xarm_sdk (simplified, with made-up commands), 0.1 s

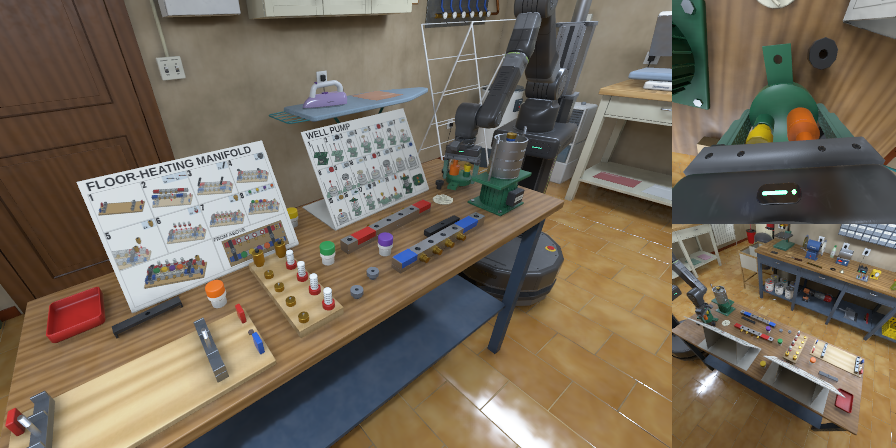R 574 -74 807, 0 1 -100, 17 -99 -1, 90. Base. Camera 1655 383 1297, -59 -61 -52, -70 71 -4
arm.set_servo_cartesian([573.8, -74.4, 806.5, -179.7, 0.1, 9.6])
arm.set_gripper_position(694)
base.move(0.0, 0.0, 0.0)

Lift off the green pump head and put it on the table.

arm.set_servo_cartesian([573.3, -74.0, 798.8, -180.1, 0.1, 9.6])
arm.set_gripper_position(616)
